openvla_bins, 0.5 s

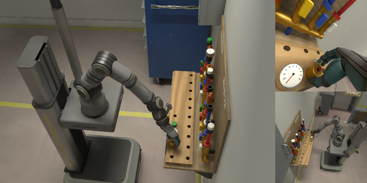R 170 241 1475, 11 69 72, 56 55 -62, 42, tips 13 12 104, 20 66 106, 5 67 105. Base. Camera 1348, -7 -65 -76

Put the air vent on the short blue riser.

128 130 129 128 128 128 48 128 130 128 128 124 127 128 123 128 128 128 128
